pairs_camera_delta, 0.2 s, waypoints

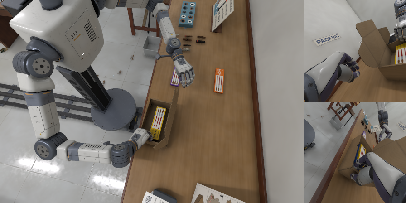R -43 199 810, 31 43 85, 33 -89 33, 4, tips 15 34 124, 24 52 125, 4 54 125, -12 56 121, -27 53 109. L 173 -91 840, 24 88 41, -24 -36 90, 2, tips 15 -37 124, 21 -54 125, 4 -55 125, -13 -56 121, -27 -58 109. Base. Camera 1676, -3 -42 -90

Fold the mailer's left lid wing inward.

R: position x=+0 y=+2 z=+4 rotation rx=+0.2 ry=-0.1 rz=+0.2 grip=-4 thumb thumb_x=+4 thumb_y=+32 thumb_z=-16 index index_x=-4 index_y=-17 index_z=-8 middle middle_x=+0 middle_y=-9 middle_z=-5 ring ring_x=+0 ring_y=-3 ring_z=-1 little little_x=+1 little_y=-2 little_z=-1 | L: position x=-7 y=+20 z=-9 grip=-2 thumb thumb_x=+0 thumb_y=-6 thumb_z=-2 index index_x=+0 index_y=+3 index_z=-1 middle middle_x=+0 middle_y=+1 middle_z=-1 ring ring_x=+0 ring_y=+0 ring_z=+0 little little_x=+0 little_y=+0 little_z=+0 | base forward=+0 left=+0 turn_left=+0.0
